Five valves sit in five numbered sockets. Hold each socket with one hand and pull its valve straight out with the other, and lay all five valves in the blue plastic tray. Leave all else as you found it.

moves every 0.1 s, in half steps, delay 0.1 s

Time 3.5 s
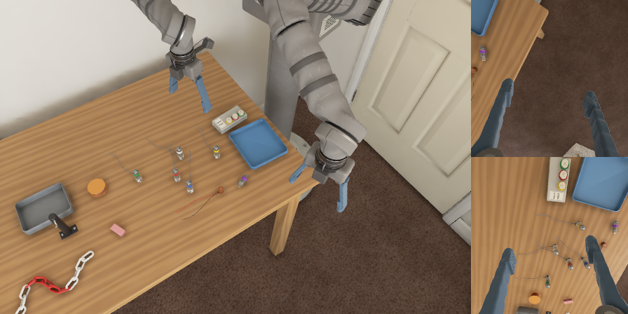C557 R464706439500600500581500441124e423642512 L552705357500600500581500441124e523605427

hold
L502498495
L513494479496506495500
L532484452488512488500e494520492
L555470418479522476500e488534488
L572450387472532464500e486548482
L583426361469544452500e486560478
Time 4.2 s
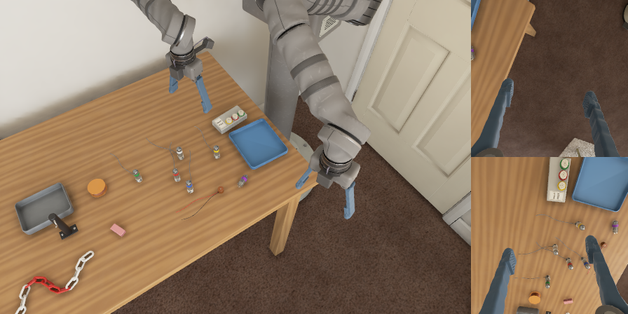C557 R464706439500600500581500441124e423642512 L557702350507600494577491436124e522608426

L583400341466554440500e485572474
L570374332467562427500e483584475
L543354334470568417500e483590479
L505344342474572407500e482596484
L466346356479574403500e484598487
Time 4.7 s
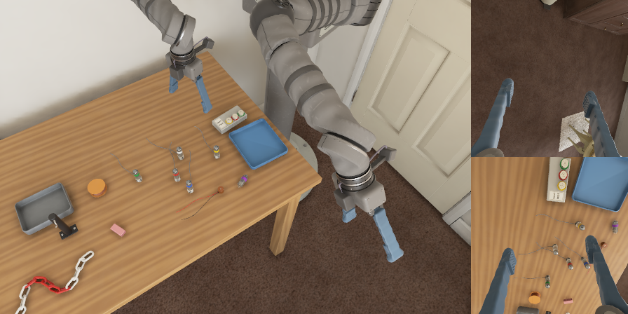C557 R464706439500600500581500441124e423642512 L574679316541583462531449420124e520623419

L426358375486572400500e486598493
L396380396492566404500e490592496
L379408418495558411500e491584499
L379438440496548424500e494572502
L393462458498538438500e495558504
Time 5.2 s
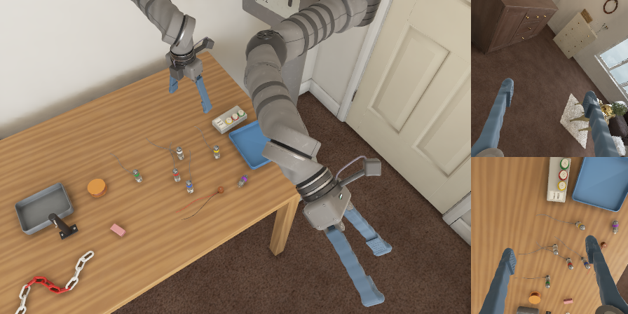C557 R464706439500600500581500441124e423642512 L559650289558541430450450429124e518642416

L420480475499528455500e495542504
L453490487498516475500
hold
hold
hold
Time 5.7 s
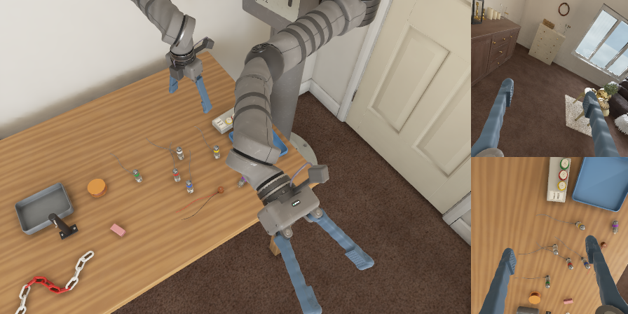C557 R464706439500600500581500441124e423642512 L543645284553523419425470442124e518650417

hold
L499498498
L503484492498502496500
L508458484493506488500
L515426474487510479500e516506482
L516396465481514469500e526512474
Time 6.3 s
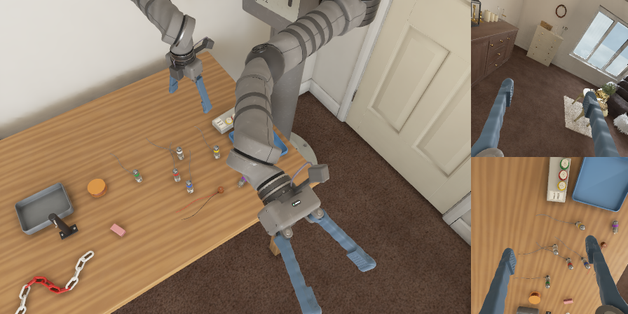C557 R464706439500600500581500441124e423642512 L543642282553520417423471444124e518650416

L512366462476516458500e535514466
L502342464471518447500e540514461
L488326470469520437500e546516459
L468322481467522427500e551518457
L445326493466520419500e558522456
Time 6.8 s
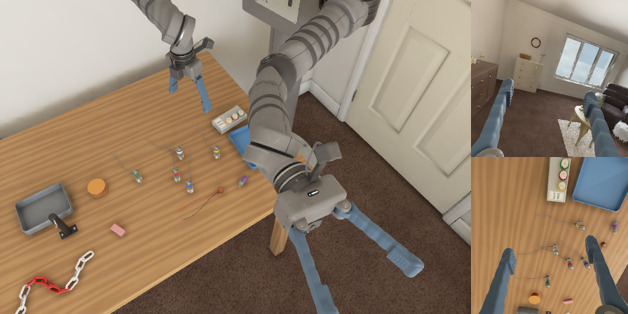C557 R464706439500600500581500441124e423642512 L545612275544489411410490457124e526652409

L419342504465520413500e560524457
L397370513466518408500e563524458
L382402519468518407500e563524463
L373440523470516408500e563526465
L374472525473514414500e561524470
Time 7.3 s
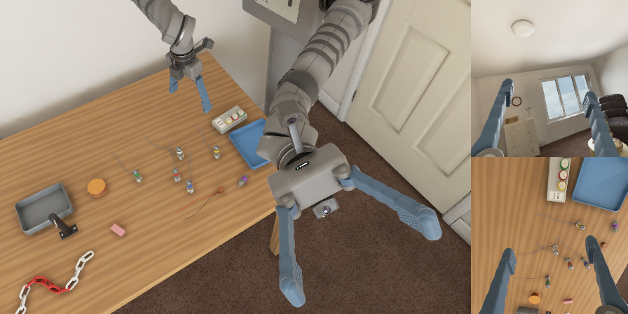C557 R464706439500600500581500441124e423642512 L528578275510449415415541466124e539656400

L380500524476514421500e556522474
L394520521478512433500e550518479
L414530517483510444500e542514482
L437530511489508457500e533512486
L462522507493506473500
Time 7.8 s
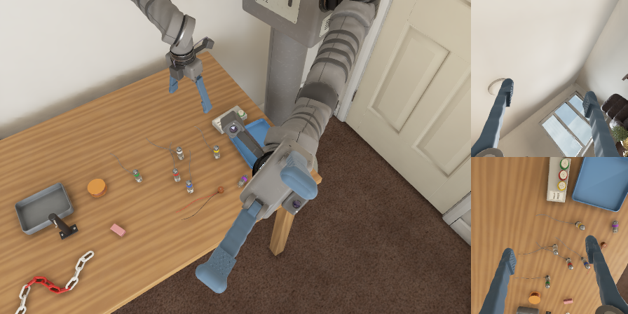C557 R464706439500600500581500441124e423642512 L503577280471440425446575461124e549659395

L483512505496504486500
hold
hold
hold
L498498501
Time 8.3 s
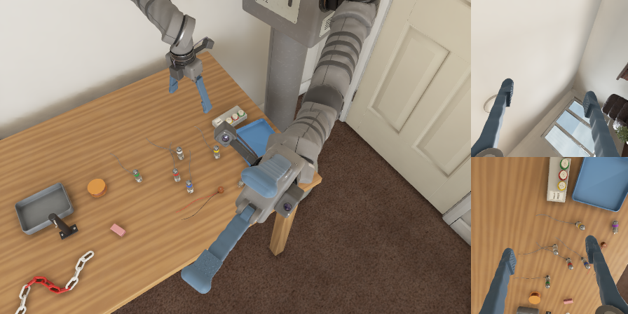C557 R464706439500600500581500441124e423642512 L498580281462442428455580460124e552661394

L494496507497502497500
L485490521492506490500e519504494
L474486541483510481500e534510488
L456488562477514471500e548514484
L434502586473520461500e558518484
L411528609471528451500e569522484
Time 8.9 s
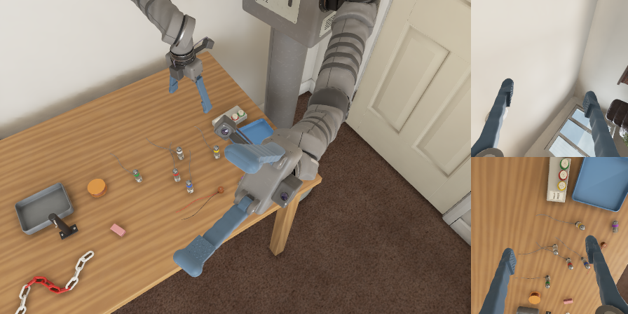C557 R464706439500600500581500441124e423642512 L493578287453441435460580456124e557662392

L389570629471534441500e580524484
L376620643473540431500e588524487
L374676655479544424500e593522489
L390728661486548419500e595520495
L414770662494550418500e595518499
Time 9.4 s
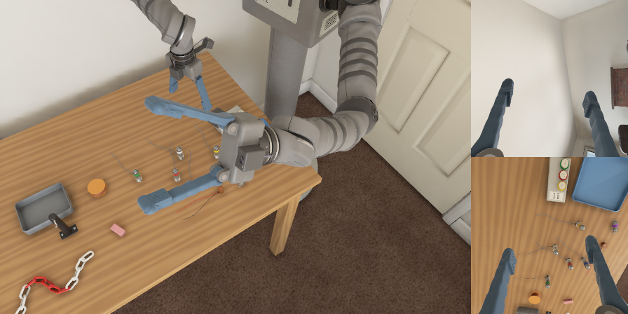C557 R464706439500600500581500441124e423642512 L470596315417460462485583446124e575667389

L450790660501550419500e590514501
L485788651508548425500e582508505
L517768638511542433500e574504506
L535730620513536443500e561502507
L541678598512528456500e546500507
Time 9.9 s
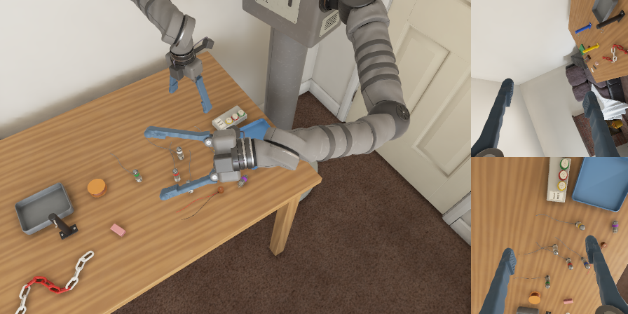C557 R464706439500600500581500441124e423642512 L459657349401514494515583447124e595670389

L535620568509520470500e530498505
L522564536506512482500
L509524516
hold
hold
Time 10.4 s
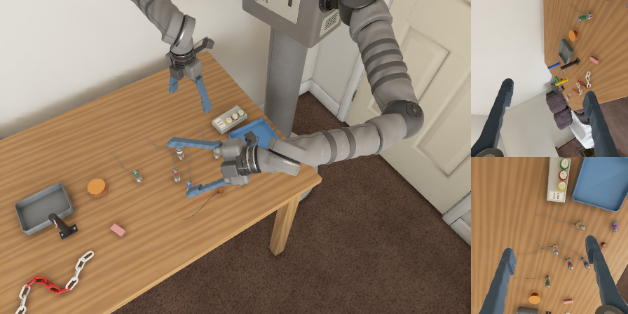C557 R464706439500600500581500441124e423642512 L465682363406534509525582449124e602670391

hold
hold
R504500500 L500500500
R511500500498502496500
R522502500499504492500e498500501
R535502501498508486500e499498503
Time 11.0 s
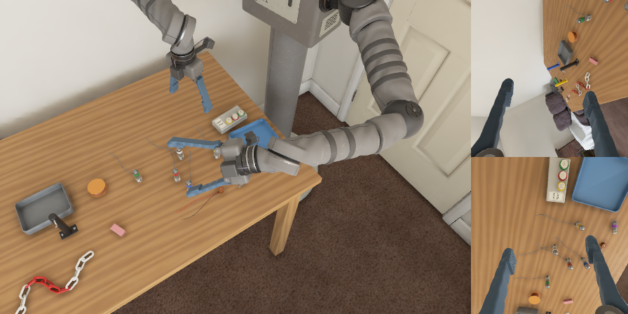C557 R465706439500600500581500441124e423643512 L466682363407535509526582449124e602670390

R550500501499512481500e499496503
R564500503499514477500e499500503
R578496504498518470500e497500503
R591492505501522465500e496500506
R603486509502528458500e496500506
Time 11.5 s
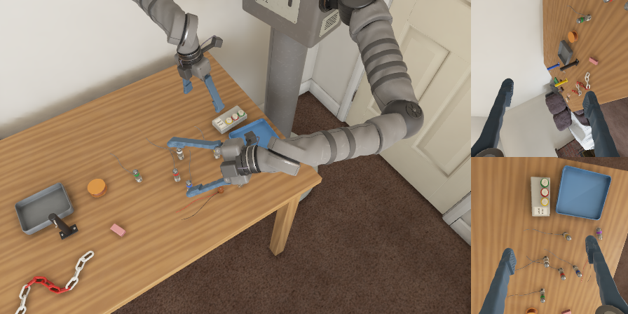C557 R477706440515599498574487434124e423642512 L466682363407535509526582449124e602670390

R616478512507532454500e496502506
R625466513511538448500e496502506
R632454514517544443500e496504506
R634442515524548438500e495504509
R634428515532554432500e493504509
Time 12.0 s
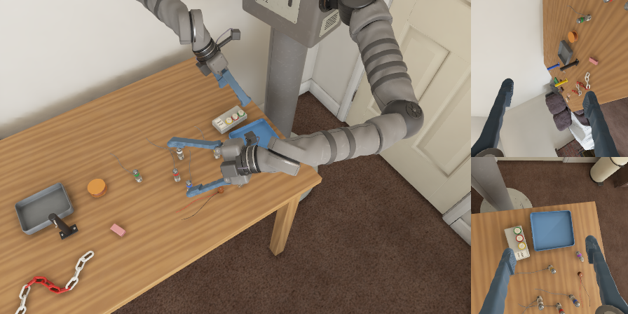C557 R502701442547588495546471416124e422642513 L466682363407535509526582449124e602670390

R630414515542558428500e493504509
R621404510550560427500e493506509
R607396503560562425500e495506509
R592392492569564426500e495508509
R573392482577564424500e493508509
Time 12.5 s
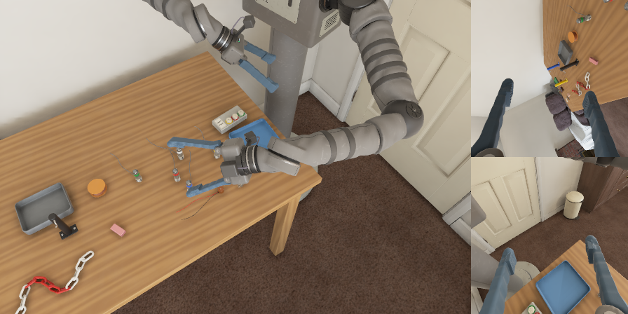C557 R531682445582556489493492401124e422641514 L466682363407535509525582449124e602670390

R556398472584564426500e493510509
R537410463591564427500e493510509
R519426457594562428500e495510509
R502446454596560429500
R488470451598560433500
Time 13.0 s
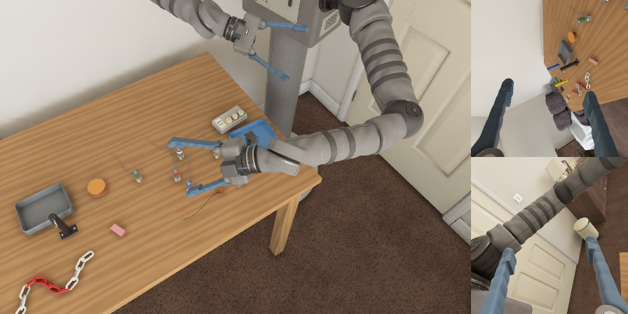C557 R543661438593520468463564433124e421641515 L466682363407535509525582449124e602670390

R477492451597558437500
R468514455594556441500
R462532462592554446500
R460548471588552450500
R460558482584550456500
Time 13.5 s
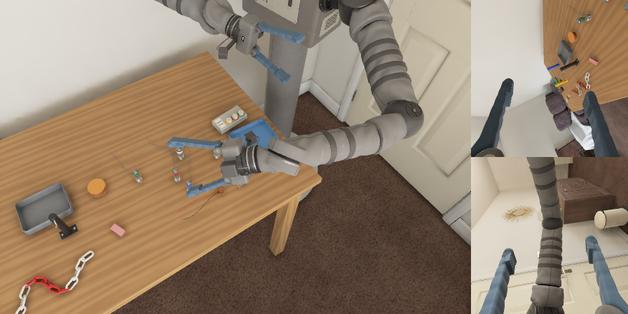C557 R538659428579513440492599511124e420642517 L465682363407535509526582449124e602670390

R460566493577546461500
R462568503570544466500
R463568511563540474500
R468564518556536479500
R471558519549532482500
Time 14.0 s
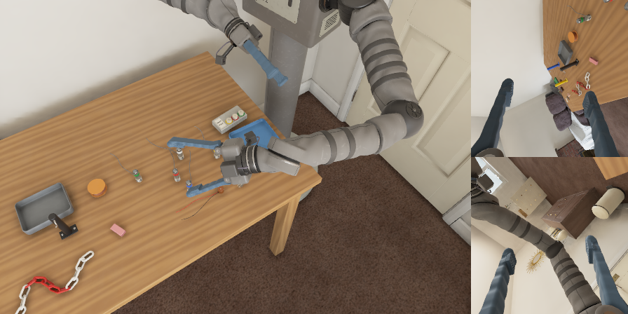C557 R529673427561531427533574559124e419643518 L466682363407535509526582449124e602670390

R475552519541528485500
R480544519533522491500
R485534517526516494500
R489522511517512495500
hold
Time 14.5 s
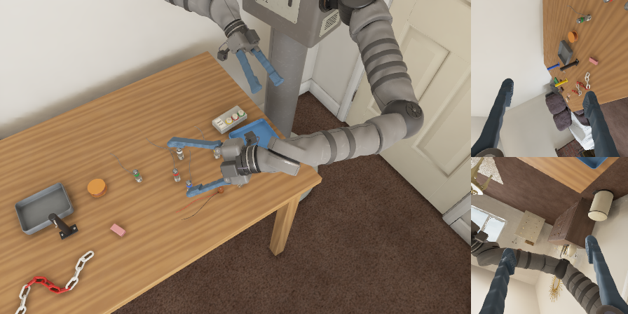C557 R524685431550548428553549569124e419643519 L466682363407535509526582449124e602670390

R497504503
hold
hold
hold
R499486498504508498460 L501478502490504498460
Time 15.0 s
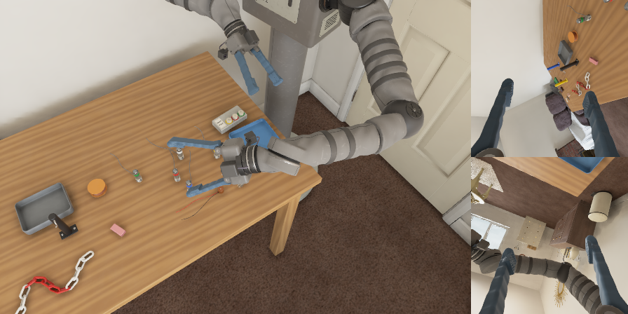C557 R523686432549550428556545569124e419642519 L466682363407535509526582449124e602670390

R497470499509516496460 L503454507481510495460
R495454498510520494460 L510430524475512493460
R490444498510522494500 L518426542473514492500
R482436494510522494460 L530446572473514492500
R473432492512522493460 L538478597473514492460
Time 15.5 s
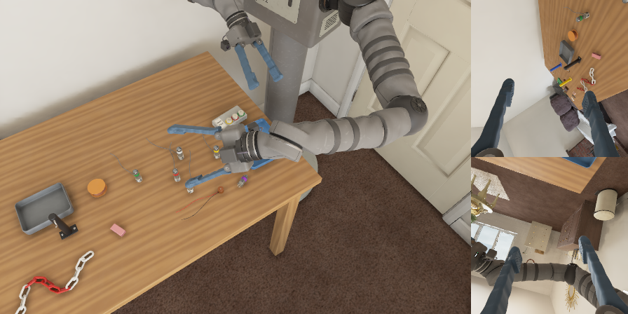C557 R522679431543552426565539565090e420636518 L467672367409539510525573437113e603664389

R455444486512522493460 L544518610473514492460
R441462484512522493472 L544544610473514492464
R431490481512522493500e492470534 L541568604475516491500
R428512478510522494500 L538578597475516491500
R431532481511522495500 L536588591475516493500
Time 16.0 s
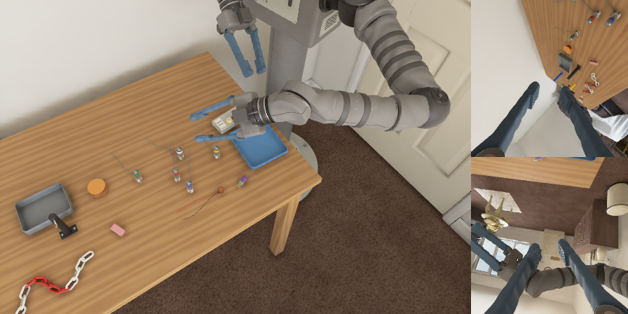C557 R512669428533557425577530556031e420623523 L476676389412547510522556420037e615661392

R436544481511522495500 L536596585474514494500
R441556484512522493500 L532600577473514492500
R446560486512522493500 L529604575473514492500
R449566487512522493500 L525610565473514492500
R456568488510522494500 L525616559475514491500
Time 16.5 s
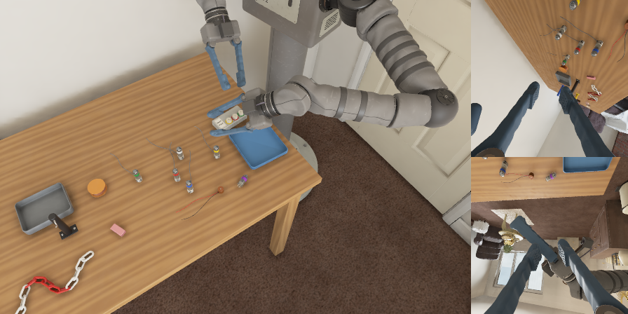C557 R498678424523562425587521545031e418628525 L484697408416554508515537408037e621665395

R460570488510522494500 L522618552475514491500
R464572491511522495500 L518620542473514492500e494544511
R468572492513522495500 L514614533473514492500
R471576493512522493500 L511604521473514492500
R474578494510522494500 L507584512473512492500
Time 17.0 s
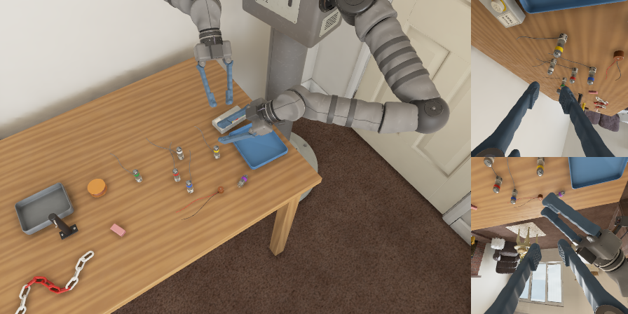C557 R489694422514568428594513531031e417636523 L488723419420560505506516402037e621674398

R479578496510522494500 L504564505474512494500
R481578497510522494500 L501538502482508494500
R486578497512522493500e511538476 L500518500
R488572498512522493500
R493564499513522495500
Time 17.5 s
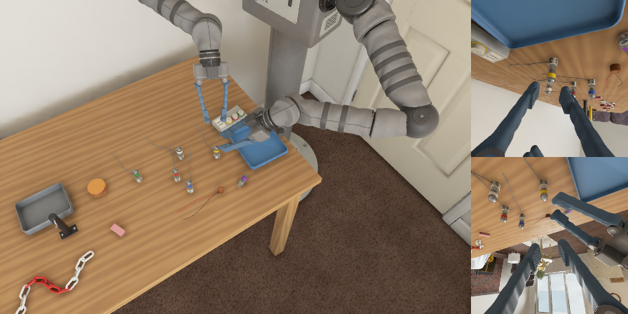C557 R484712421506573432599505515031e418647519 L489736420423564501499500400037e619681399

R494552500511524495500
R498540501510522494500
R498522501
R500510500504506498500
hold
